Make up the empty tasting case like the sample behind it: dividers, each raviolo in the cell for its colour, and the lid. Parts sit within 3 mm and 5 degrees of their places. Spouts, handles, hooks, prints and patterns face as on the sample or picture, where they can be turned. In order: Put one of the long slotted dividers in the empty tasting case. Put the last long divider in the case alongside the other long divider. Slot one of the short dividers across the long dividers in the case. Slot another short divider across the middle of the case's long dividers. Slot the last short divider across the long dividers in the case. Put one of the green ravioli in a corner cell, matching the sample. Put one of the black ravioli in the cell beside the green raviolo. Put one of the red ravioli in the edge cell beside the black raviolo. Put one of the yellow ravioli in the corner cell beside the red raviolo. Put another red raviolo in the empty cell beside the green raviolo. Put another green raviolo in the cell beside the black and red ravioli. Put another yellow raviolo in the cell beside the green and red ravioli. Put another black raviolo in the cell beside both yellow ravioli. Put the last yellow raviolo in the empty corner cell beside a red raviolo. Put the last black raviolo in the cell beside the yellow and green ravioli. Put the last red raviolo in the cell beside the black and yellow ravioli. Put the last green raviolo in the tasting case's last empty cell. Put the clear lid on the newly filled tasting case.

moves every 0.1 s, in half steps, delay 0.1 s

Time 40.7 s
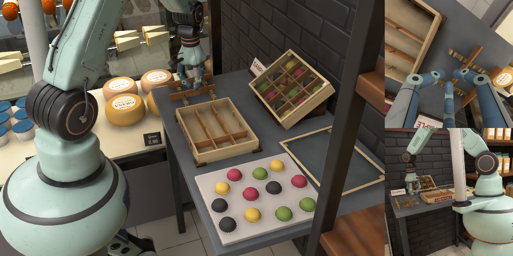C538 R487668529501600499470501595019t500482647i515509647m485509647e456547474

R492508527
R497504512
hold
R500500500
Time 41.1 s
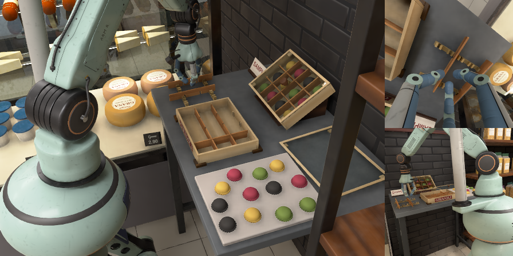C538 R485670537500600500470501596019t500482647i515509647m485509647e456550478

hold
R500502500
R502512499
R503524501
R501534502
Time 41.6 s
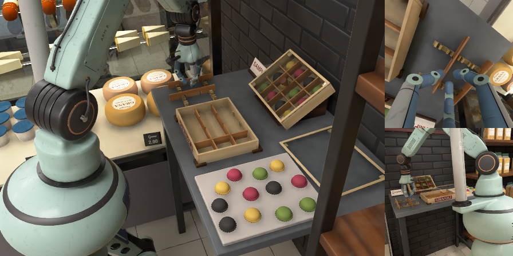C538 R485671537500600500470500596019t500482647i515509647m485509647e456551478

R500536500
R500530500
R500520500
hold
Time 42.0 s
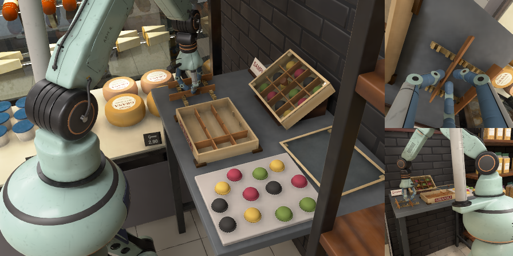C538 R485678537500600500470500595019t500482647i515509647m485509647e458554481

hold
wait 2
Rt500505500i496498500m504497500
hold
Rt500505500i496497500m505497500
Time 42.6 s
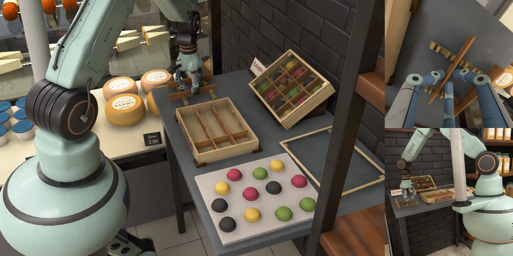C538 R485679537500600500470500596018t500483647i515509647m485509647e458555482

Rt500505500i496497500m505497500
Rt500505500i496497500m505497500
Rt500501500i495497500m505497500
Rt500499499i495497499m500499499
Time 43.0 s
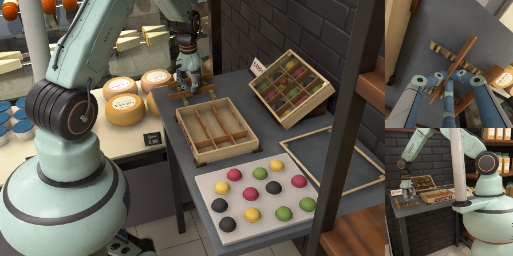C538 R485679537500600500470500596007t500489647i511506647m490506647e458555482

Ri494497499
Rt500508497i494496496m508495496
Rt500518491i484490488m520488487
Rt500526485i475484478m530483476
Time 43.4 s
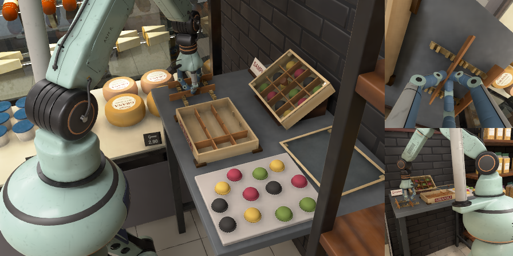C538 R485679537500600500470500596004t500487647i506504647m492505647e458555482

Rt500527483i472482474m530481473
Rt500526483
R500492500i471483474
R500480500m529482473
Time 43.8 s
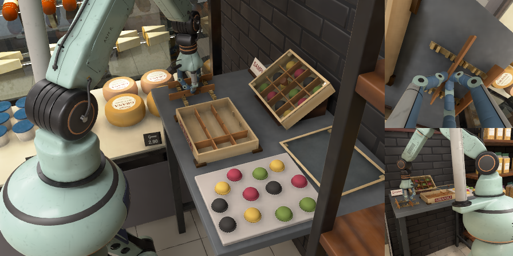C538 R485679537500600500470500596000t500491646i505504646m495504646e458555482

R500464500
R500452496
R506450478
R514460457
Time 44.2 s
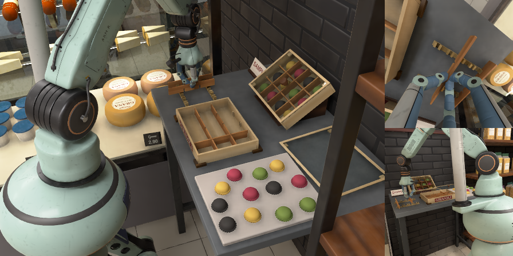C538 R485671537500600500470500596000t500491646i505504646m495504646e456551478

R523476433
R526492416
R528500409498502501500
R529502406
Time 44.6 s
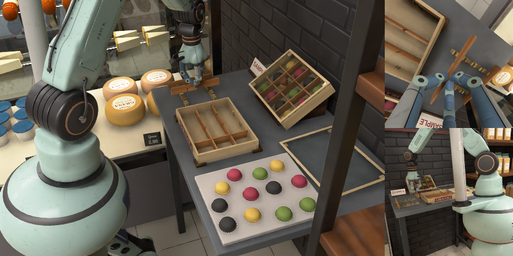C538 R490666523500600500470500595000t500491646i505504646m495504646e456544469

R529500406500502500500
R529500406
R529500406
R528500411498502501500
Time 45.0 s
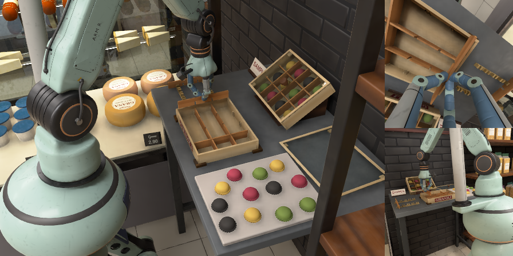C538 R496666502500600501472499596000t500491646i505504646m495504646e458539458

R524500421
R520504436
R513508459
R507512477
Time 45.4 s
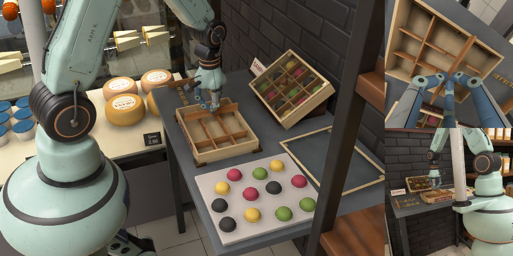C538 R502666485499600501473499596000t500491646i505504646m495504646e459536450

R502508490
hold
R500500500
hold
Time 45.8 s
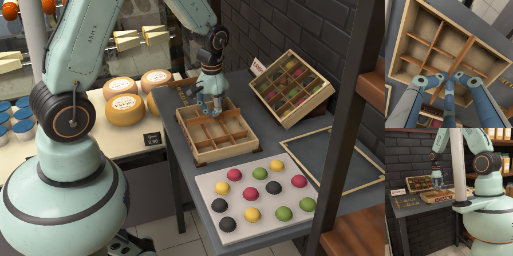C538 R503668482500600500473500596000t500491646i505504646m495504646e460537449

R500500500499500498500
R500500500500502491500
R501504497502504484500
R499510498503502488500
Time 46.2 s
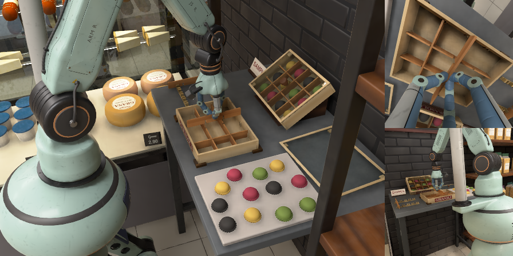C538 R503668482504600500474501596000t500491646i505504646m495504646e459536449

R498516501502500495500
R499514498
R497510499
R497510499
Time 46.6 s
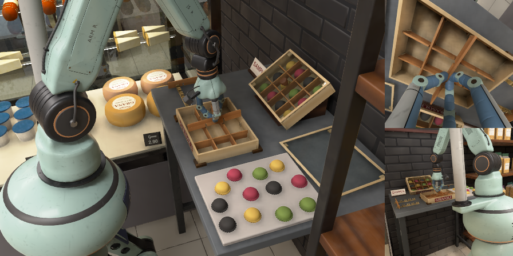C538 R503671482508600501474501597000t500491646i505504646m495504646e459536450

R500510500499500503500
R503508501500500504500
R503508501499500503500
hold
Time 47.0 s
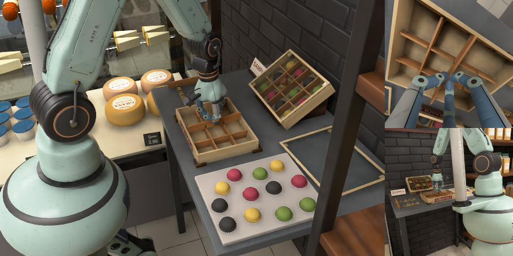C538 R503673482506600501474501597000t500491646i505504646m495504646e460538451

hold
R500500500
hold
R500502500501500502500
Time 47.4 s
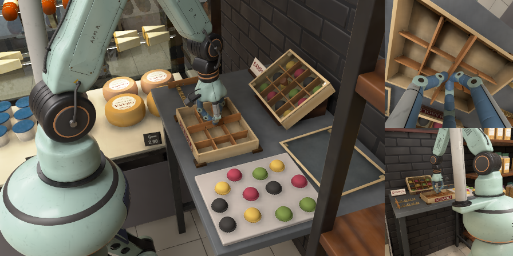C538 R503673482506600500474501597000t500491646i505504646m495504646e461538451

R500508500503500501500
R501512502
R499510503498500501500
R501504502495500498500
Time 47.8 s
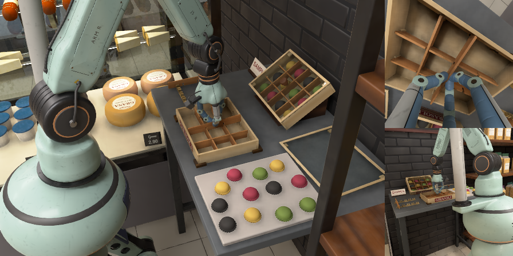C538 R503675482506600501474500597000t500491646i505504646m495504646e462539451

R500506500
R500510500
R500508500
hold
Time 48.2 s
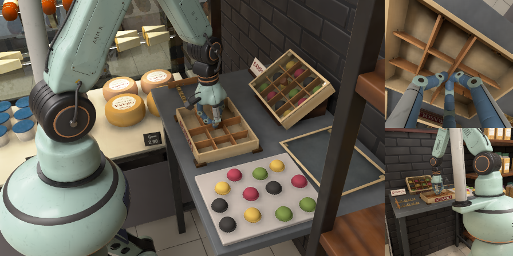C538 R503677482507600499474503597000t500491646i505504646m495504646e463540453

hold
R500506500499500503500
R502512499499500507500
R503512501499500507500
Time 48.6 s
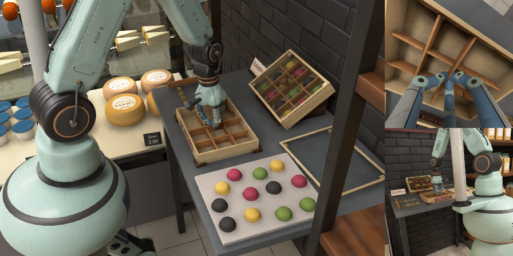C538 R503678482505600499474503597000t500491646i505504646m495504646e464541453

R500512500498500505500
hold
hold
R500506500499500503500
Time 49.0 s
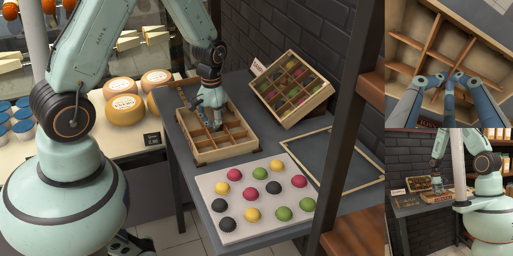C538 R503679482502600498474503597000t500491646i505504646m495504646e466542454

R500506500498500505500
hold
hold
R498504501t500519488i478486481m523485481
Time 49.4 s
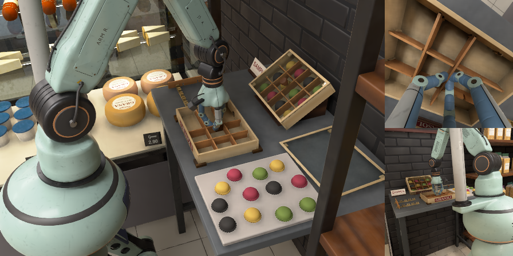C538 R503679482500600497474503597000t500491646i505504646m495504646e466543455

R500500500t500507497i492495495m509495495
R499498498t500499500i501501500m499501500
R499494498t500497500i502502500m497502500
R498476501t500495499i504502499m496502499
R498458505t500492499i507503500m492503500
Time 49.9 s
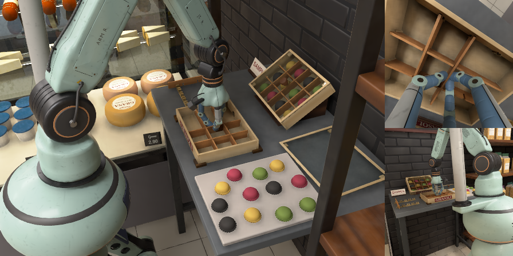C538 R503678482500600497474503597004t500488647i507506646m493506647e466542454

R493454525t500493500
R488460551t500497501i506502501
R481476581
R476492598502500499500
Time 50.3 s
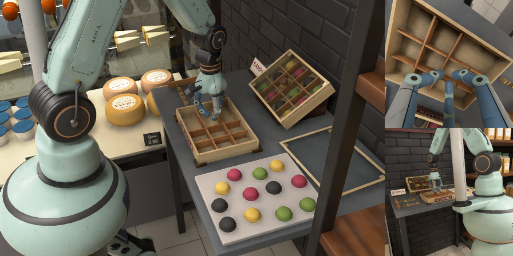C538 R501669487500600497474503597018t500481646i513509646m486509646e460539453

R474500604t500501500m499500500
R474500605
R474500605503498501500
R474500605
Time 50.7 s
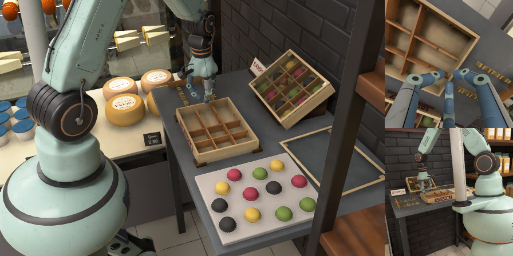C538 R496668510500600497474503597019t500482647i515509646m485509646e459542464

R474500604
R474502605
R474502605504500500500
R474500604
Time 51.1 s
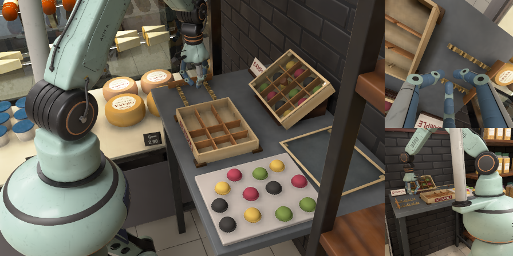C538 R490668533500600498473502596019t500482647i515509646m485509647e457550476

R478500593
R482504578
R487506554
R492508532
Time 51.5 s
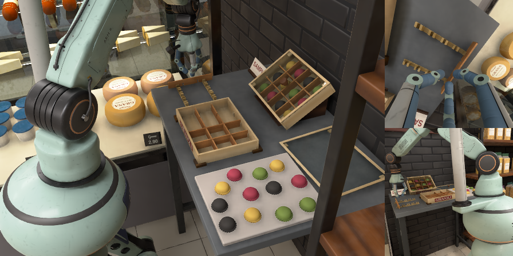C538 R485668554500600499473501596019t500482647i515509646m485509647e455559487

R496506515
hold
hold
hold
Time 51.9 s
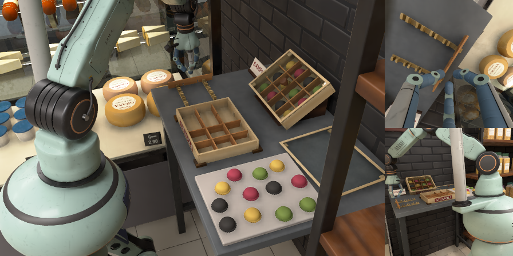C538 R484670558500600499473501596019t500482647i515509646m485509647e455562490

R502512499
R500526500
R499534498
R499536498
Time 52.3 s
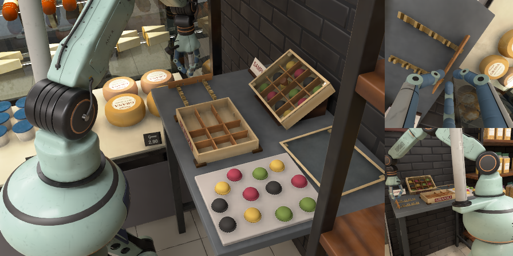C538 R484672558500600500473500596019t500482647i515509646m485509647e455563491

R500528500502500499500
R500518500
R500508500
hold
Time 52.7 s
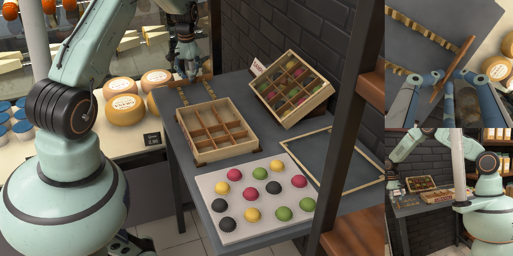C538 R484678558500600500473500596019t500482647i515509646m485509647e456565492

R500500500
hold
Rt500505500i496498500m504497500
hold
Rt500505500i496498500
Rt500505500i496497500m505497500
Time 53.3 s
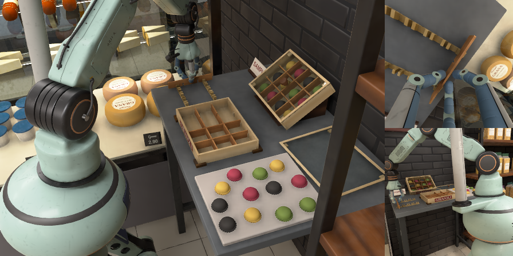C538 R484679558500600500473500596013t500486647i513508647m487507647e456565492

Rt500505500i496497500
Rt500501500i496497500m505497500
Ri499500499m505497499
Ri500500499m506496499
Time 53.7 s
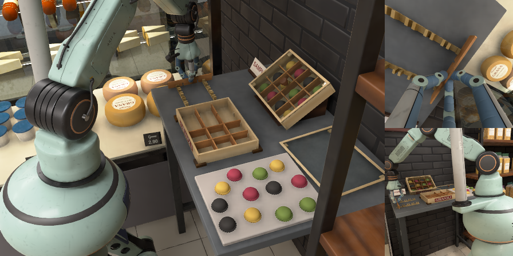C538 R484679558500600500473500596006t500489648i510506647m490506647e456565492

Rt500509496i493495496m507496496
Rt500518490i481488487m519489486
Rt500527484i471483477m528483475
Rt500527482i471483474m529482472
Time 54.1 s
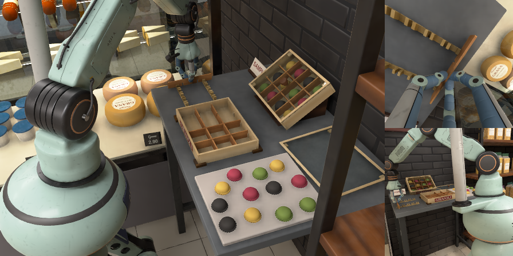C538 R484679558500600500473500596001t500489647i507505646m495505647e456565492

Ri472483475m528482473
R499492503i472483475
R499480503
R500462500
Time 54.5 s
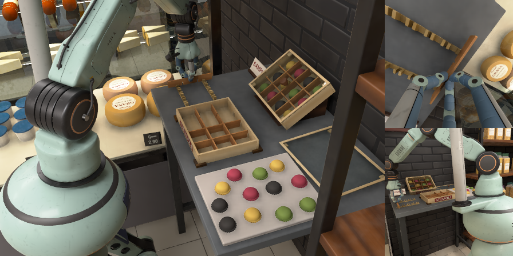C538 R484678558500600500473500596000t500491646i506504645m495504646e456565492

R500450496
R505450476
R513458450
R520476421
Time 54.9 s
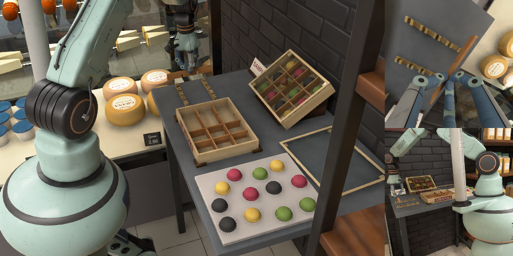C538 R484668554500600500473500596000t500491646i506504645m495504646e455559488

R523492404
R524498400
R525500399
R525502397
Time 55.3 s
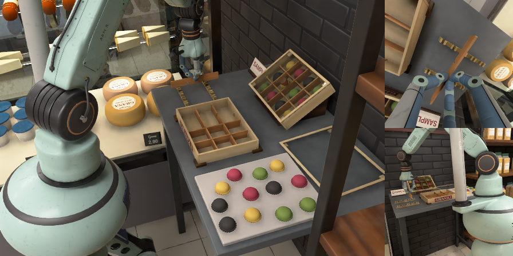C538 R490666534500600501473499596000t500491646i506504645m495504646e456549476

R525500397
R525500399
R524500402
R520502412
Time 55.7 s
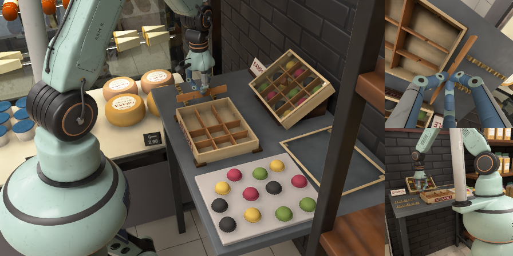C538 R495666511500600501473499596000t500491646i506504645m495504646e458542464

R518504427
R511508451
R508512473
R504508489
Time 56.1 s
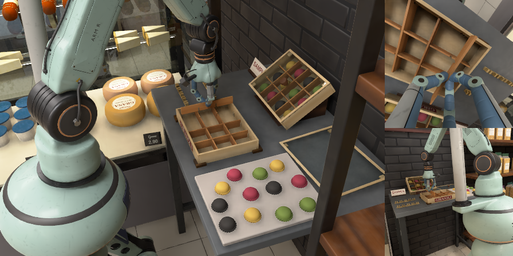C538 R498667497500600501473499596000t500491646i506504645m495504646e458539456

R501502497
hold
hold
R501500497500500496500
R502502495502500490500
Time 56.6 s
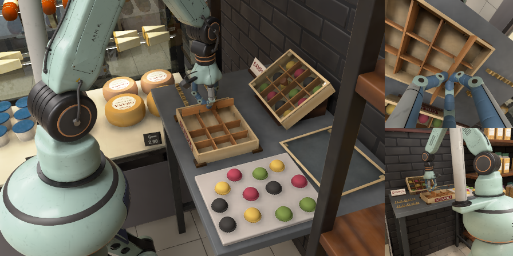C538 R499668496500600500473500596000t500491646i506504645m495504646e459539456

R501508497502500490500
R498516501
R497516499
R497510499
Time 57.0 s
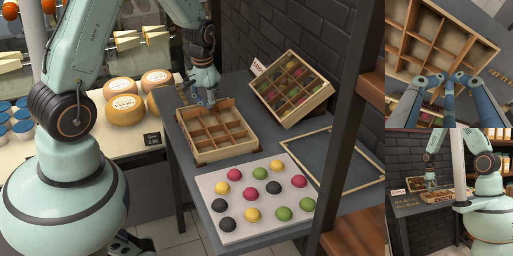C538 R499670496506600501473500596000t500491646i506504645m495504646e458538456

R500508500
R500510500499500503500
R503510501500500504500
R503508501
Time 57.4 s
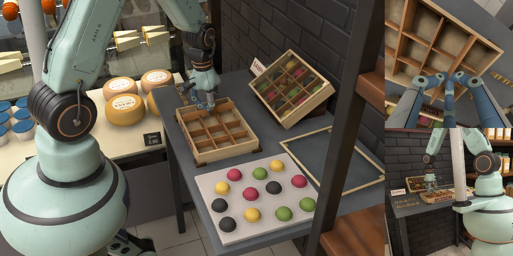C538 R499672495505600501473500596000t500491646i506504645m495504646e460540457

hold
hold
hold
hold
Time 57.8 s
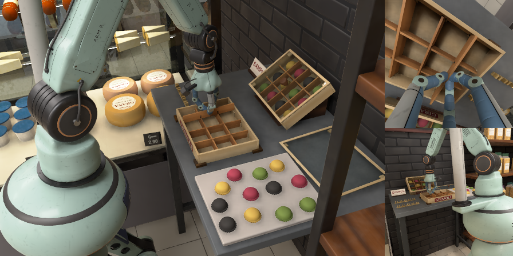C538 R499673496504600501473500596000t500491646i506504645m495504646e461540457

R500502500501500502500
R500508500503500501500
R500514500503500501500
R498510501500500500500
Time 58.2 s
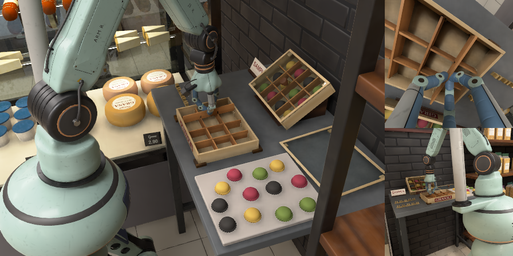C538 R499674496504600502473499596000t500491646i506504645m495504646e461541457

R499504503495500498500
R500508500
R500512500
R500508500
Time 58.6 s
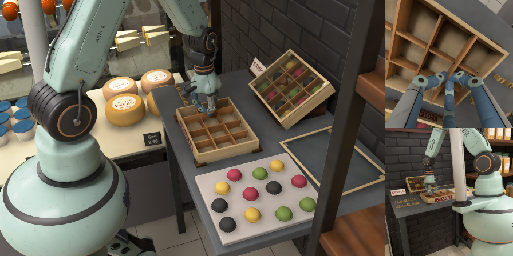C538 R499676496504600500473501596000t500491646i506504645m495504646e462542459

hold
hold
R500504500499500503500
R501510502498500505500
